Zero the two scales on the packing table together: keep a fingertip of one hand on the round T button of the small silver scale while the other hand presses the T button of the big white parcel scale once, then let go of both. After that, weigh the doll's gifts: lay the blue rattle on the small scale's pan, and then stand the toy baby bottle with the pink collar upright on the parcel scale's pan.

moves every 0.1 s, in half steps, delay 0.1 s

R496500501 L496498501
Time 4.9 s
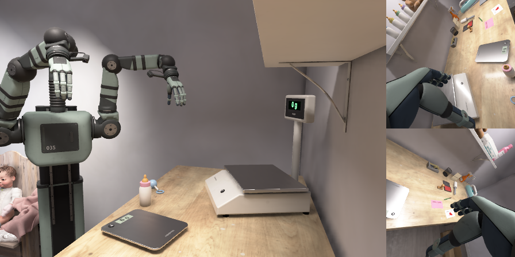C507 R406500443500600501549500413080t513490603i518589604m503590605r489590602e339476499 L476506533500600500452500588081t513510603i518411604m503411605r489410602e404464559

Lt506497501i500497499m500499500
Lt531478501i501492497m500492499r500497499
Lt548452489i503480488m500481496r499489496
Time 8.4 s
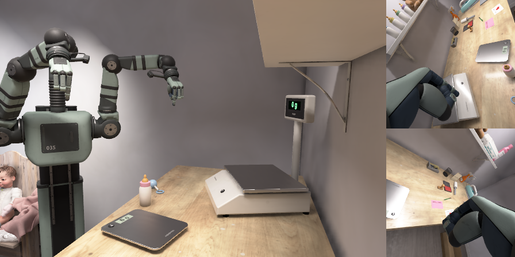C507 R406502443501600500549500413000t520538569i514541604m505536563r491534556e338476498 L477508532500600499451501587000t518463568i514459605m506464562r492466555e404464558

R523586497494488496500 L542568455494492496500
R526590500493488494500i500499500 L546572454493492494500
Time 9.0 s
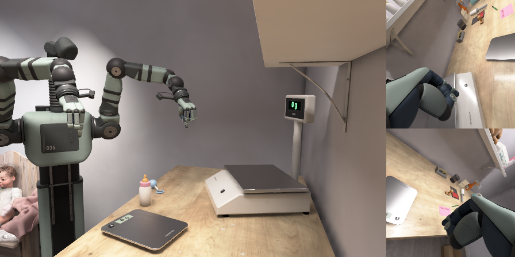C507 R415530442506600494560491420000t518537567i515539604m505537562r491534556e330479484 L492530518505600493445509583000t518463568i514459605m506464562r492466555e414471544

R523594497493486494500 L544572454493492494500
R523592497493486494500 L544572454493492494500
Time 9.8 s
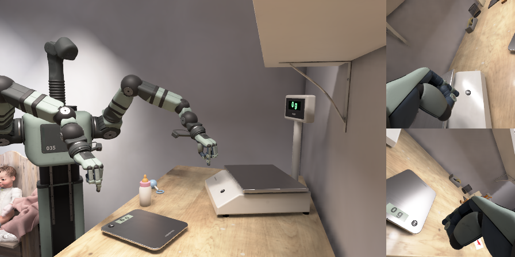C507 R427571441516598486572479434000t518537567i515540605m505537562r491534556e339496470 L514563497514598485436521574000t518463568i514459605m506464562r492466555e433490529

R520572501496490495500 L533556465494492496500
R511548500496494495500 L521536477496496495500
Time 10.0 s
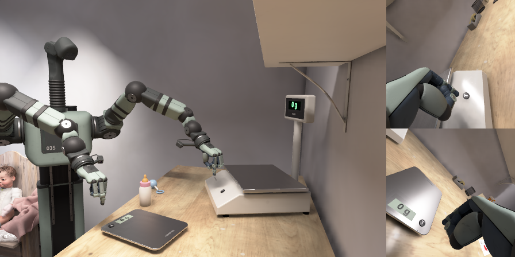C507 R430581441518597485575476438000t518537567i515540605m505537562r491534556e342502468 L519571492516597482434523571000t518463568i514459605m506464562r492466555e438497527

R501518502 L505514491
hold
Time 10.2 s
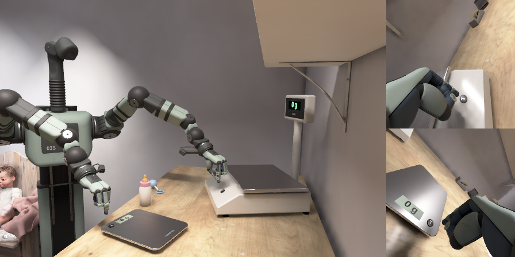C507 R432587441520597484576474440000t518537567i515540605m505537562r491534556e344506467 L522576489517597481433525570000t518463568i514459605m506464562r492466555e440501526

R494496502500500500500 L494494502
hold
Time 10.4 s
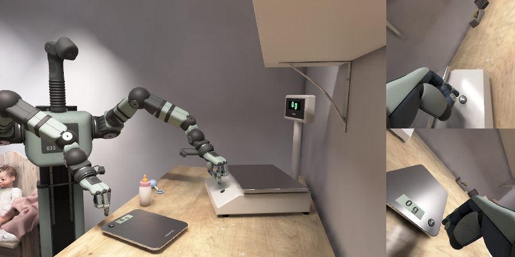C507 R432587441521597484576474440000t518537567i515540605m505537562r491534556e344507467 L522576489518597481433526570000t518463568i514459605m506464562r492466555e440501526

hold
hold
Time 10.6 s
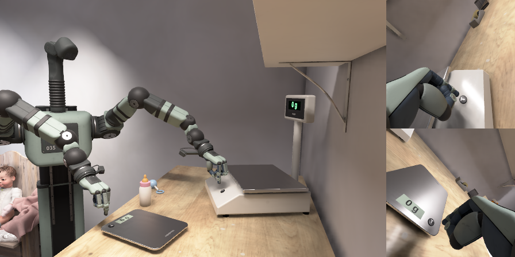C507 R432587441520597484576474440000t518537567i515540605m505537562r491534556e344507467 L522576489518597481433526570000t518463568i514459605m506464562r492466555e440501526

hold
hold
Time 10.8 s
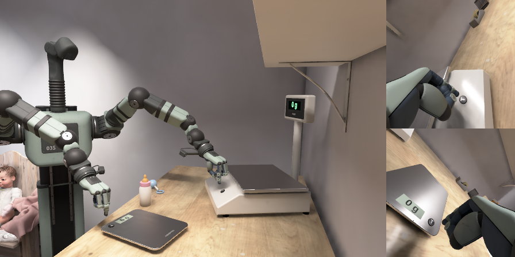C507 R432587441520597484576474440000t518537567i515540605m505537562r491534556e344507467 L522576488518597481433526570000t518463568i514459605m506464562r492466555e440501526

R509512501 L496500501
R520528501 L496504501
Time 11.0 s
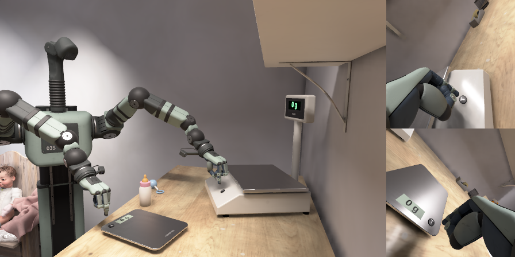C507 R432587441520597484576474440000t518537567i515540605m505537562r491534556e344507467 L522576489518597481433526570000t518463568i514459605m506464562r492466555e440501526

R518532502 L498508501
R507526501 L500508500
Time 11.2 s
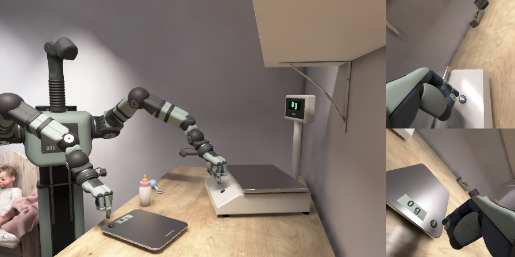C507 R434590441520597484576474440000t518537567i515540605m505537562r491534556e347510468 L522577489518597481433526570000t518463568i514459605m506464562r492466555e441502526

R499524503 L497506499
R496520501 L496504500
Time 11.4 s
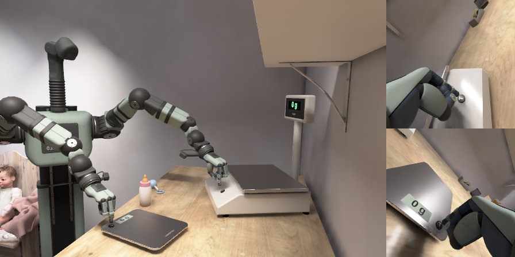C507 R436594441520597484576474440000t518537567i515540605m505537562r491534556e348512468 L522578488518597481433526570000t518463568i514459605m506464562r492466555e441502525

R496512501 L496502501
R496508501
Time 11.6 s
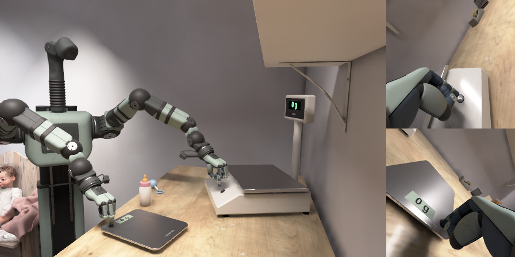C507 R436595441521597484576474440000t518537567i515540605m505537562r491534556e349514468 L522579488518597481433526570000t518463568i514459605m506464562r492466555e441503525

hold
hold
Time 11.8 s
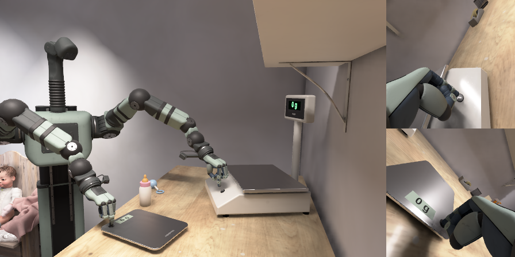C507 R436595441521596484575473440000t518537567i515540605m505537562r491534556e349514468 L522579489518597481433526570000t518463568i514459605m506464562r492466555e441503525

L504508500
Ri499500500 L509518501
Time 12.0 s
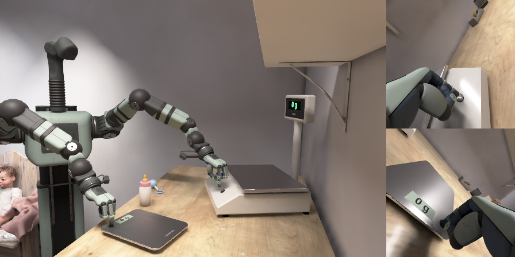C507 R436595441521596484575473440000t518537567i515540605m505537562r491534556e349514468 L522579488518597481433526570000t518463568i514459605m506464562r492466555e441503525

L512522502
L510520503
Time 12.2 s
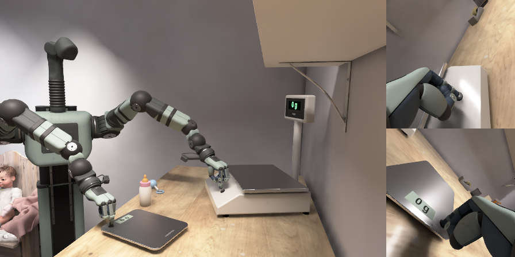C507 R436595441521596484575473440000t518537567i514540605m505537562r491534556e349514468 L524582489518597481433526570000t518463568i514459605m506464562r492466555e443505525

L504510500
hold
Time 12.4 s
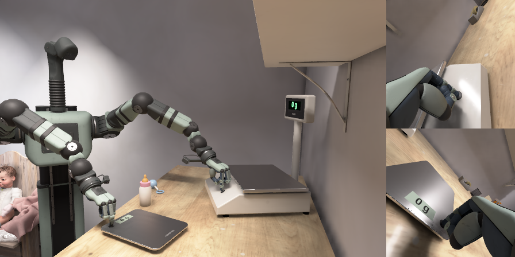C507 R436595441521596484575473440000t518537567i514540605m505537562r491534556e349514468 L525583488518596481433526570000t518463568i515461604m506464562r492466555e444507526

hold
L483482505
